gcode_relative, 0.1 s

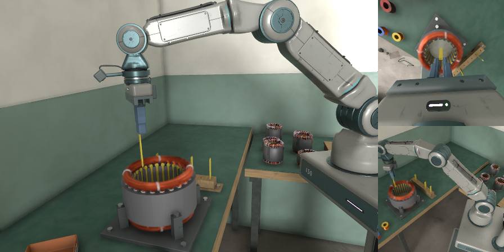R 698 -18 279, 0 0 -100, 28 -96 0, 9. Base. Camera 650 639 459, -12 -96 -27, -99 13 -4

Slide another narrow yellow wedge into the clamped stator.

G91 G1 X4.8 Y4.2 Z-5.9 A0.1 B-0.1 C0.4 S0.0
